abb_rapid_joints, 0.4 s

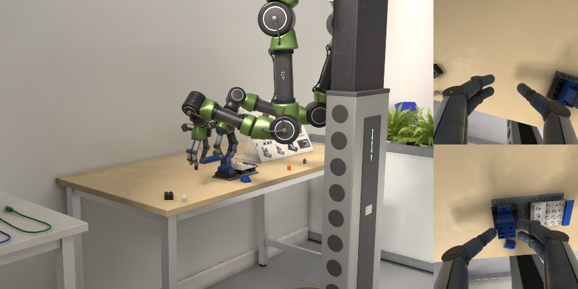R joints -43 8 99 28 -81 134, 392 137 879, 0 -3 -100, 3 -100 3, 33, tips 0 -24 144, 12 27 147, -12 27 147. L joints 29 -12 121 42 -110 85, 383 307 882, 12 4 -99, 21 -98 -2, 38, tips 0 28 145, 12 -27 147, -12 -27 146. Torso joints 661. Base. Camera -1076 1775 1310, 67 -72 -17, -73 -68 0
T_ROB_R: MoveAbsJ [-43.3,8.4,99.3,27.8,-81.3,133.8], vmax, fine, tool0;
T_ROB_R: g_MoveTo 33.3;
T_ROB_R: Set_thumb [0.0,-23.7,143.6];
T_ROB_R: Set_index [11.5,26.7,146.6];
T_ROB_R: Set_middle [-11.5,26.8,146.5];
T_ROB_L: MoveAbsJ [29.1,-11.7,120.9,42.1,-109.7,84.8], vmax, fine, tool0;
T_ROB_L: g_MoveTo 37.7;
T_ROB_L: Set_thumb [0.0,28.0,145.4];
T_ROB_L: Set_index [11.5,-26.8,146.6];
T_ROB_L: Set_middle [-11.5,-26.8,146.5];
Set_torso [661.0];
Set_base [0.0,0.0,0.0];

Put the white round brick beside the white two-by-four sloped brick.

T_ROB_R: MoveAbsJ [-33.9,2.9,111.8,31.1,-90.2,131.6], vmax, fine, tool0;
T_ROB_R: g_MoveTo 39.8;
T_ROB_R: Set_thumb [0.0,-28.2,144.6];
T_ROB_R: Set_index [11.5,28.2,146.6];
T_ROB_R: Set_middle [-11.5,28.5,146.5];
T_ROB_L: MoveAbsJ [29.4,-14.1,122.8,28.5,-110.4,45.3], vmax, fine, tool0;
T_ROB_L: g_MoveTo 38.2;
T_ROB_L: Set_thumb [0.0,28.0,145.5];
T_ROB_L: Set_index [11.5,-27.1,146.7];
T_ROB_L: Set_middle [-11.5,-26.7,146.5];
Set_base [-0.1,-0.1,0.0];
